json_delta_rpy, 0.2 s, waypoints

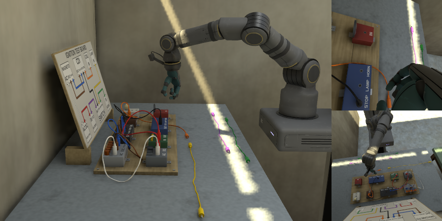R 540 -60 144, 33 34 -88, -59 -65 -47, 12, tips 14 22 90, 14 57 92, 5 37 62. Base. Camera 536 1353 470, 1 -97 -26, -100 -1 1

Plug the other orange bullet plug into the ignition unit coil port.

{"arm": {"position": {"x": -31.4, "y": 15.4, "z": -11.4}, "rotation": {"roll": 6.1, "pitch": 9.4, "yaw": -7.5}, "grip": 0.16, "thumb": {"thumb_x": 0.0, "thumb_y": -0.1, "thumb_z": 0.0}, "index": {"index_x": -0.2, "index_y": 0.5, "index_z": 0.2}, "middle": {"middle_x": 0.0, "middle_y": 0.2, "middle_z": -0.4}}}
